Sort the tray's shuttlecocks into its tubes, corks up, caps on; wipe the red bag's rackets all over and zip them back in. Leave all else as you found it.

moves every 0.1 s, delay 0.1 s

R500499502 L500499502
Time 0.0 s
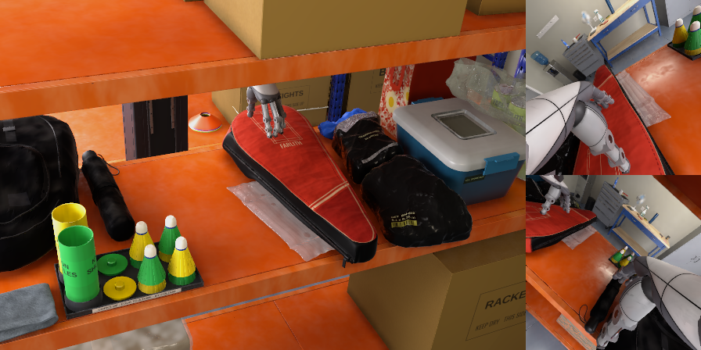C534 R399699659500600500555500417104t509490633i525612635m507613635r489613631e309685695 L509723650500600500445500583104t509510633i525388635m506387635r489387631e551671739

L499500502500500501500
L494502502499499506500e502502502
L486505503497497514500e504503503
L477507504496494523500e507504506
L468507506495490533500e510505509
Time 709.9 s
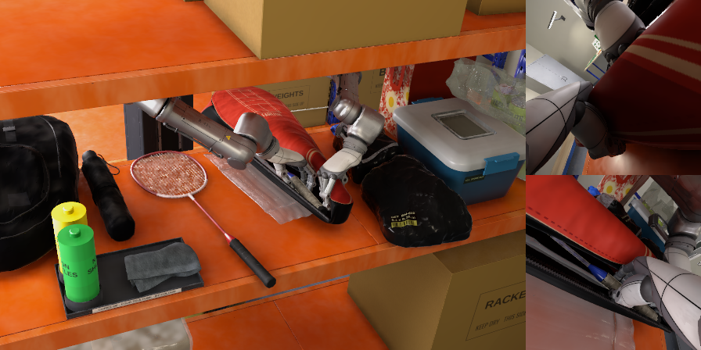C534 R531756619511599490591494541018t521564629i524598636m504598636r489599631e425672608 L556755603499597475574518565021t513486634i524449634m507447636r490421630e566702717

Rt503526481 Lt500492500i500503499m499504498
Rt503526481 Lt501492500r499499501
Rt503526481 Lt501493500i500503499m500504498
Rt503526481 Lt501493500i499503499m500503498
Rt503526481 Lt501494500i499502499
Rt503526481
Rt503526481 Lt501490500i499504498m499505498
Rt503526481 Lt501485500i498506498m499505498r499500500
Rt503526481 Lt502483499i498507497m499506497r499501500
Rt503526481 Lt501484499
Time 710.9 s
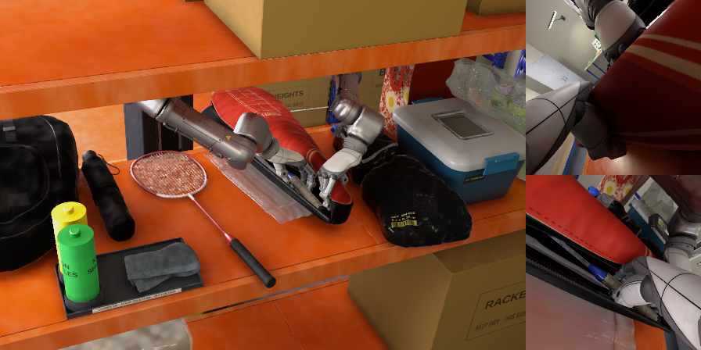C534 R531756619511599490591494542018t521564629i524598636m504598636r489599631e425672608 L556755603499597474574518565025t512489634i525449635m506447636r490421631e566702717

Rt503526481 Lt501486499i499505498m500505497r499500501
Rt503526481 Lt501487499
Rt503526481 Lt501487499
Rt503526481 Lt501488499
Rt503526481 Lt501489499i499504498
Rt503526481 Lt501490500m499505498
Rt503526481 Lt501490500i499503499
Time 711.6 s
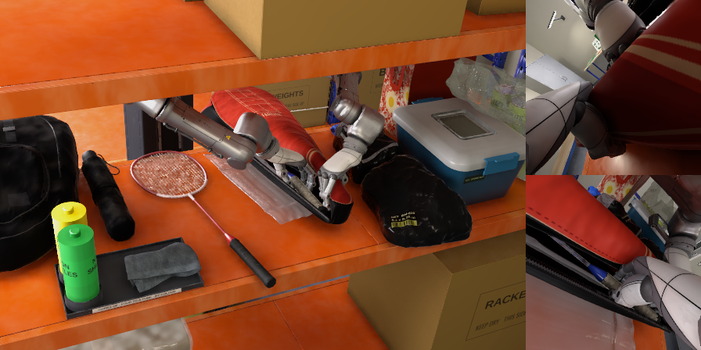C534 R531756619511599490591494542018t521564629i524598636m504598636r489599631e425672608 L556755603499597475574518565023t512487634i525450634m507446636r490420631e566702717

Rt503526481 Lt501487499i498504499m499506497
Rt503526481 Lt501485499r499501500
Rt503526481 Lt501485499
Rt503526481 Lt501487499
Rt503526481 Lt501488499i499505498r499500501
Rt503526481 Lt501488499
Rt503526481 Lt501489500
Rt503526481 Lt501488500
Rt503526481 Lt501487499
Rt503526481 Lt501487499
Rt503526481 Lt501488500
Rt503526481 Lt501489500m500505498
Rt503526481 Lt501489500
Rt503526481 Lt501489500i499503499
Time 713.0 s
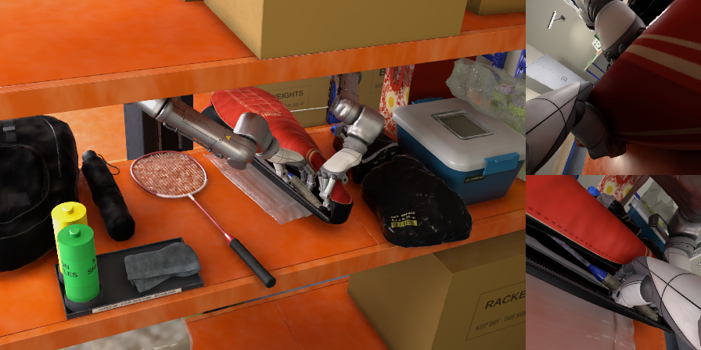C534 R531756619511599490591494542018t521564629i524598636m504598636r489599631e425672608 L556755603499597475574518565023t512488634i525450634m507446637r490421631e566702717

Rt503526481 Lt501490500
Rt503526481 Lt501490500
Rt503526481 Lt501491500i499504499m499504498
Rt503526481 Lt501492500
Rt503526481 Lt501493500i499503499
Rt503526481
Rt503526481 Lt501491500
Rt503526481 Lt501489500i498505498
Rt503526481 Lt501486499i498507497m499505497r499501500
Rt503526481 Lt501485499m499506497
Rt503526481 Lt502482499i498507498m499507497
Rt503526481 Lt502479498i498507497m499508496
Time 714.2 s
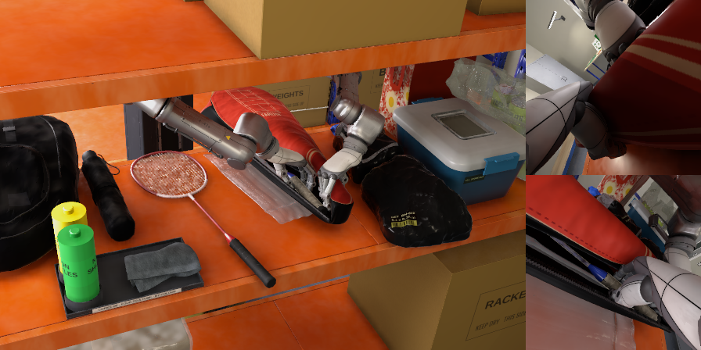C534 R531756619511599490591494542018t521564629i524598636m504598636r489599631e425672608 L556755603499597474574518565024t512488634i525450634m507446636r489421631e566702717

Rt503526481 Lt501481498m499507496
Rt503526481 Lt501486499i498506498m499505497
Rt503526481 Lt501490499i499502499m500503498
Rt503526481 Lt500493500i499500500m500503499r499500501
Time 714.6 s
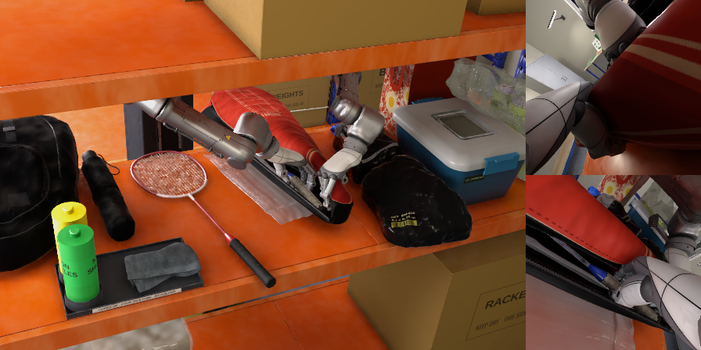C534 R531756619511599490591494542018t521564629i524598636m504598636r489599631e425672608 L556755603500597475573518566018t513485634i525452633m506448635r489421631e566702717

Rt503526481 Lt500494500i499500500m500503499r499499501
Rt503526481
Rt503526481 Lt501493500
Rt503526481 Lt501493500
Rt503526481 Lt501492500
Rt503526481 Lt501488500i499506498m499505498r499500500
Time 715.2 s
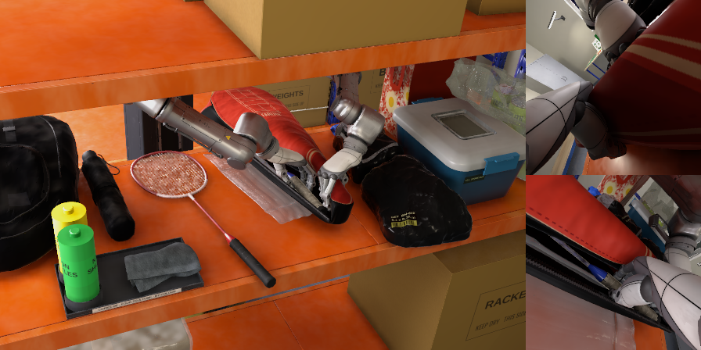C534 R531756619511599490591494542018t521564629i524598636m504598636r489599631e425672608 L556755603499597474574518565026t512489634i526448635m506446637r489421631e566702717

Rt503526481 Lt501484499i498508497m499506497r499501500
Rt503526481 Lt501483499
Rt503526481 Lt501486499i498506498r499500500
Rt503526481 Lt501489499i498504498
Rt503526481 Lt501491500i499503499m500504498
Rt503526481 Lt501492500r500499501
Rt503526481 Lt501492500
Rt503526481 Li499503499
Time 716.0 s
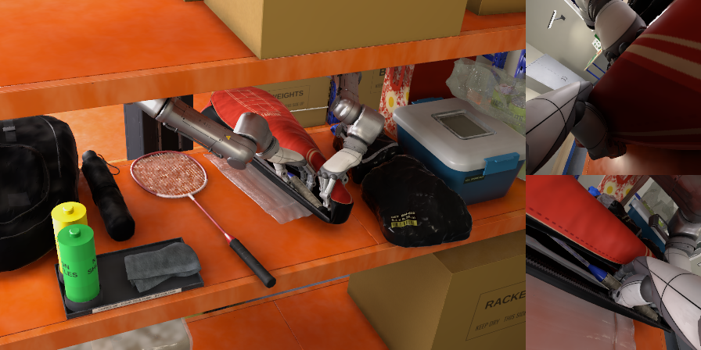C534 R531756619511599490591494542018t521564629i524598636m504598636r489599631e425672608 L557755603500597475574518565025t512489634i526448635m507446637r490421631e566702717

Rt503526481
Rt503526481
Rt503526481 Lt501490500
Rt503526481
Rt503526481 Lt501489500
Rt503526481 Lt501489500i498505498
Rt503526481 Lt501488500
Rt503526481 Lt501489500
Rt503526481 Lt501486499i499505498m499506497r499500500
Rt503526481 Lt501483499i498506498r499501500
Rt503526481 Lt501483499m499507497
Rt503526481 Lt501484499
Rt503526481 Lt501488499i499505498m500505497r499500501
Rt503526481 Lt501491500i500503499m500504498
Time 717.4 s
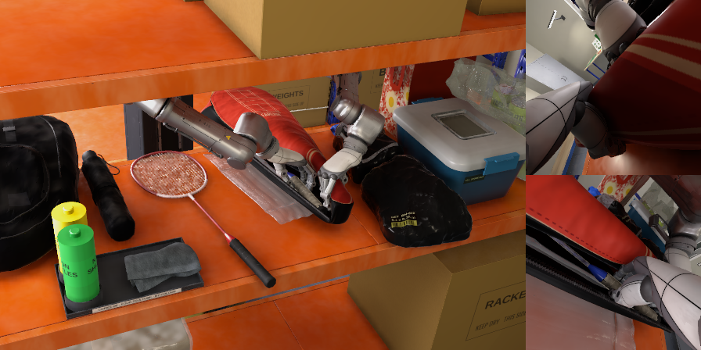C534 R531756619511599490591494542018t521564629i524598636m504598636r489599631e425672608 L556755603500597475573518566022t513487634i525450634m506447636r489421631e566702717

Rt503526481 Lt501493500i500502499m500503498
Rt503526481 Lt501494500
Rt503526481 Li499502499
Rt503526481 Lt501493500
Rt503526481 Lt501491500
Rt503526481 Lt501488500i499504499m500504498
Rt503526481 Lt501486500i498505498m500505498r499500500
Rt503526481 Lt501485500
Rt503526481 Lt501486499
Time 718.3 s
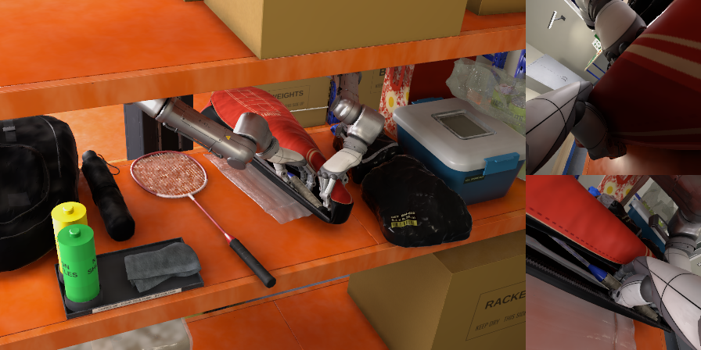C534 R531756619511599490591494542018t521564629i524598636m504598636r489599631e425672608 L556755603499597474574518565024t512489634i525450634m507446637r489421631e566702717

Rt503526481 Lt501487499
Rt503526481 Lt501488499r499500501
Rt503526481 Lt501489500
Rt503526481 Lt501490500i499503499
Rt503526481 Lt501490500
Rt503526481 Lt501489499m499505497
Rt503526481 Lt501489499i499505498
Rt503526481 Lt501490499
Rt503526481 Lt501489500
Rt503526481 Lt501486499i499505498m499506497r499501500
Rt503526481 Lt501482499i498507497m499507497
Rt503526481 Lt501482499
Rt503526481 Lt501483499
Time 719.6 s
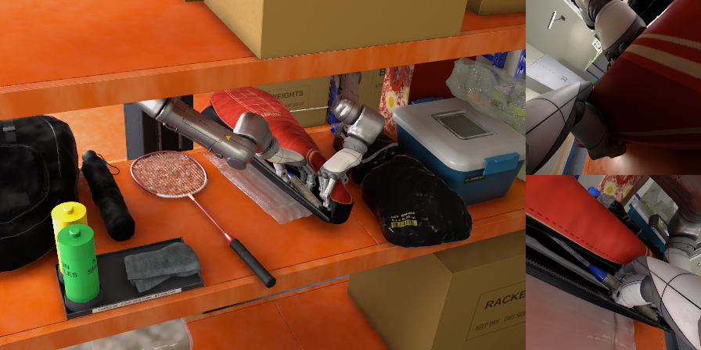C534 R531756619511599490591494542018t521564629i524598636m504598636r489599631e425672608 L556755603499597475574518565022t513487634i524451634m507447637r489421631e566702717

Rt503526481 Lt501486499i499504499m500506497
Rt503526481 Lt501489499i499503499m500505497r499500500
Rt503526481 Lt501492500i499502499m499504498
Rt503526481 Lt500493500i499503499r499499501
Rt503526481 Lt501494500i500503499
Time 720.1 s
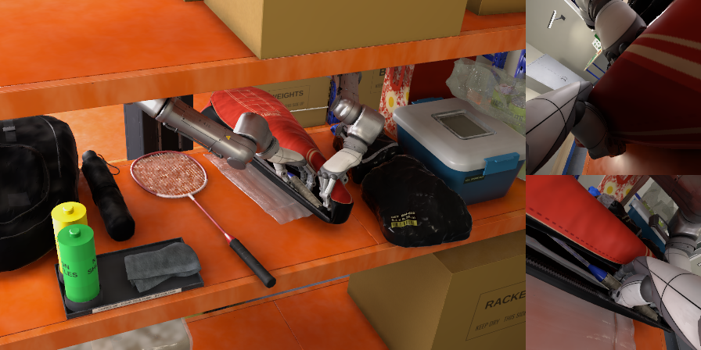C534 R531756619511599490591494542018t521564629i524598636m504598636r489599631e425672608 L556755603499597475574518565023t512487634i525449635m507447636r489421630e566702717

Rt503526481 Li500502499m500503498
Rt503526481 Lt501493500
Rt503526481 Lt501492500
Rt503526481 Lt501489500i498504499r499500501
Rt503526481 Lt501487500i498505498m499504498
Rt503526481 Lt501486500m499505498
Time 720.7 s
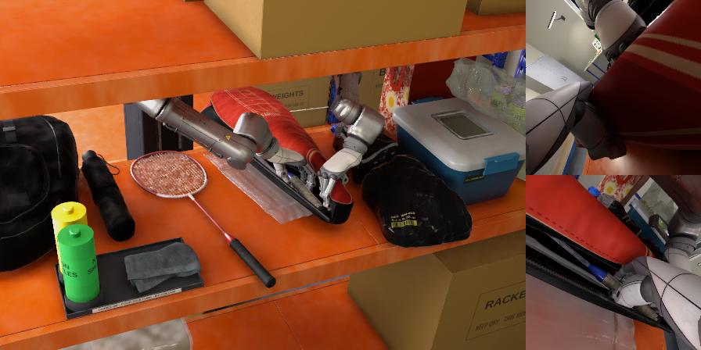C534 R531756619511599490591494542018t521564629i524598636m504598636r489599631e425672608 L556755603499597475574518565026t512490634i525448635m507447636r489421631e566702717

Rt503526481 Lt501485499i499506498r499501500
Rt503526481 Lt501483499i498506498m500506497
Rt503526481 Lt501485499
Rt503526481 Lt501488499i498504498m500505497
Rt503526481 Lt501490500m499504498r499500501
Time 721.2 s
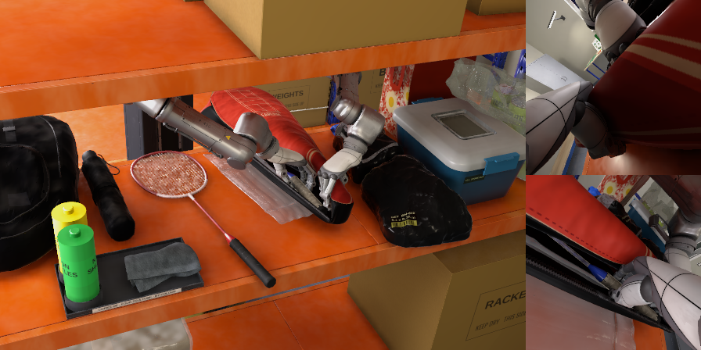C534 R531756619511599490591494542018t521564629i524598636m504598636r489599631e425672608 L556755603499597475574518565022t512487634i524450634m507447636r489421631e566702717

Rt503526481 Lt501492500i500502499
Rt503526481 Lt501491500
Rt503526481 Lt501489499
Rt503526481 Lt501488499i499504499
Rt503526481 Lt501487499
Rt503526481 Lt501485499i498505498m499506497
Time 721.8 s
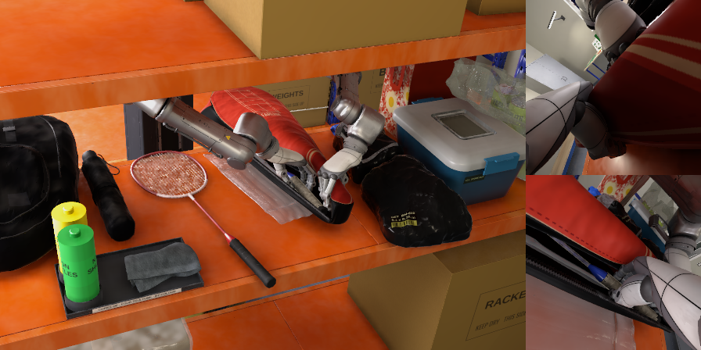C534 R531756619511599490591494542018t521564629i524598636m504598636r489599631e425672608 L557755603499597475574518565024t512488634i525449634m507447637r489421631e566702717

Rt503526481 Lt501487499
Rt503526481 Lt501489500m500505498
Rt503526481 Lt501488500
Rt503526481 Lt501487500
Rt503526481 Lt501487499m499505497
Rt503526481 Lt501488499i499503499
Rt503526481 Lt501490499
Rt503526481 Lt501491500i499503499m499504498
Rt503526481 Lt501490500
Rt503526481 Lt501488500i499506498m499505498
